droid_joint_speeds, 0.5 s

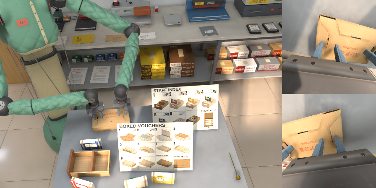R joints 50 16 -81 90 -129 84 97, 679 123 62, 2 4 -100, -42 -90 -5, 36. L joints 48 45 -72 93 -117 77 19, 747 271 64, -2 -5 -100, -43 -90 6, 36. Torso joints 911. Base. Camera 1770 -182 1372, -60 36 -72, 56 83 -5

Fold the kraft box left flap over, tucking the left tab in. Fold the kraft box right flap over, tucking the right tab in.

[-0.01, -0.01, -0.01, -0.02, -0.01, -0.02, -0.01, 0.68, 0.00, -0.01, -0.02, -0.01, 0.00, -0.01, 0.00, 0.67, 0.001, 0.000, 0.000, 0.000]
